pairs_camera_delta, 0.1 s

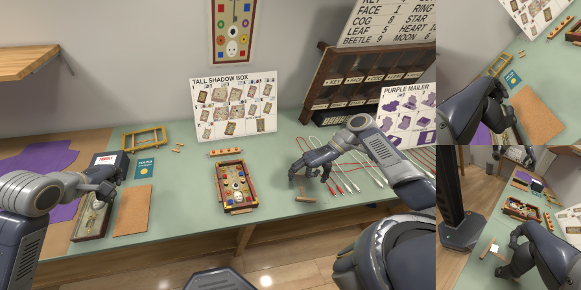R 337 129 619, -2 86 51, -100 0 -4, 61, tips 15 -2 124, 20 35 72, 3 112 125, -14 110 120, -19 34 62. L -309 139 519, 0 68 73, 2 73 -68, 9, tips 18 -30 107, 18 -64 108, 7 -44 74, -10 -40 66, -22 -39 59. Base. Camera 619, 0 -68 -74

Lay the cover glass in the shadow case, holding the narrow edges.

R: position x=-35 y=-9 z=-7 rotation rx=-0.1 ry=-1.7 rz=-1.8 grip=-15 thumb thumb_x=-3 thumb_y=+20 thumb_z=+0 index index_x=+0 index_y=+0 index_z=+0 middle middle_x=+1 middle_y=-13 middle_z=+2 ring ring_x=+1 ring_y=-8 ring_z=+2 little little_x=+0 little_y=+0 little_z=+0 | L: position x=+0 y=+0 z=+0 grip=+1 thumb thumb_x=+0 thumb_y=+0 thumb_z=+0 middle middle_x=+0 middle_y=+0 middle_z=+0 ring ring_x=+0 ring_y=+0 ring_z=+0 little little_x=+0 little_y=+0 little_z=+0
